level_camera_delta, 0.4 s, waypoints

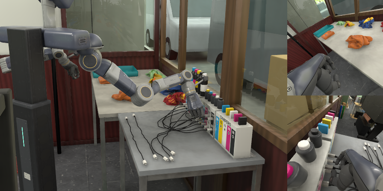R 317 598 1662, 39 91 14, 2 15 -99, 8, tips 18 31 107, 18 64 108, 6 44 74, -10 41 64, -21 39 60. L -437 498 2117, 25 97 -4, -16 0 -99, 7, tips 18 -31 106, 18 -63 108, 7 -44 74, -10 -40 66, -21 -40 59. Base. Camera 692, 0 28 96, 100 0 0

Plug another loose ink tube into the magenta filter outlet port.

R484489501499499500499t499500500i500499500m500500501r500499501l500501500 L500500500500500500499t500501500i500500501m500500499r500500500l500500500
